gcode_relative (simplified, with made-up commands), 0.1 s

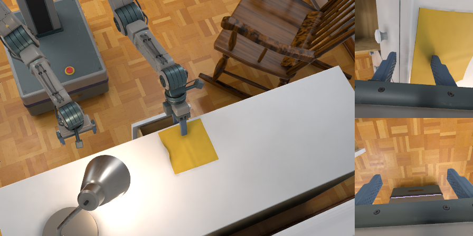R 692 -22 660, 0 0 -100, 0 -100 0, 110. L 851 309 838, 47 0 -88, 88 -1 47, 58. Camera 1299 -23 2216, -32 22 -92, 39 92 9

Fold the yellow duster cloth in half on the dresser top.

T2 G91 G1 X-4.2 Y0.0 Z-1.3 A-0.1 B-1.9 C0.3 S57.7
